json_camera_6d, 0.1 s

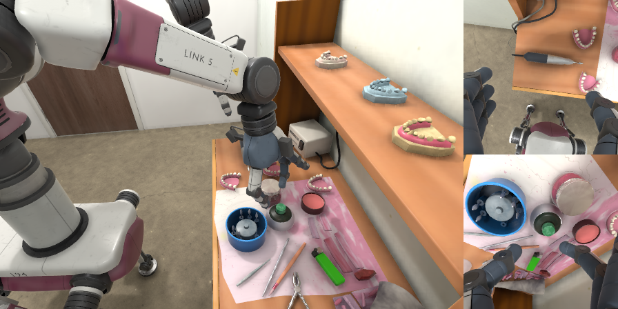R 87 75 517, 25 83 50, 64 -53 56, 46, tips 0 -33 145, 23 95 135, 0 31 146, -23 95 135. L -20 -157 685, 31 71 63, 12 63 -77, 115, tips 0 67 146, 23 -66 147, 0 -66 147, -23 -66 147. Camera 485, -6 -79 -61
{"right": {"position": [0.087, 0.075, 0.517], "rotation": [-0.729, -0.184, 0.660, 0.640, -0.527, 0.559], "gripper": 0.046, "thumb": [0.000, -0.033, 0.145], "index": [0.023, 0.095, 0.135], "middle": [0.000, 0.031, 0.146], "ring": [-0.023, 0.095, 0.135]}, "left": {"position": [-0.020, -0.157, 0.685], "rotation": [0.943, -0.313, -0.112, 0.118, 0.632, -0.766], "gripper": 0.115, "thumb": [0.000, 0.067, 0.146], "index": [0.023, -0.066, 0.147], "middle": [0.000, -0.066, 0.147], "ring": [-0.023, -0.066, 0.147]}}

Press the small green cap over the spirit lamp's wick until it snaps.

{"right": {"position": [0.071, 0.067, 0.507], "rotation": [-0.729, -0.189, 0.658, 0.641, -0.524, 0.561], "gripper": 0.047, "thumb": [0.000, -0.033, 0.145], "index": [0.023, 0.099, 0.132], "middle": [0.000, 0.031, 0.146], "ring": [-0.023, 0.099, 0.132]}, "left": {"position": [0.001, -0.143, 0.690], "rotation": [0.912, -0.385, -0.142, 0.147, 0.629, -0.763], "gripper": 0.117, "thumb": [0.000, 0.069, 0.145], "index": [0.023, -0.066, 0.147], "middle": [0.000, -0.066, 0.147], "ring": [-0.023, -0.066, 0.147]}}
